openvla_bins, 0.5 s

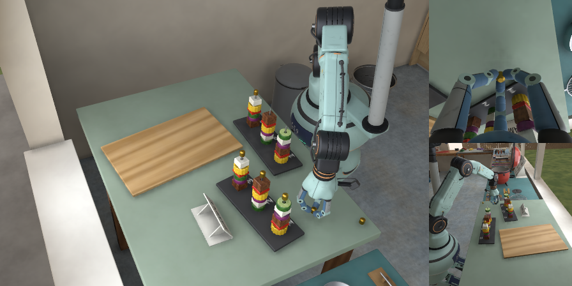R 283 189 1279, -3 73 69, -57 55 -61, 9, tips 0 -12 145, 11 7 145, -11 6 145. Base. Camera 1054, 2 -73 -69

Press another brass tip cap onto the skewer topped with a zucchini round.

108 35 146 128 128 128 13 128 128 128 128 128 128 128 128 128 128 128 128
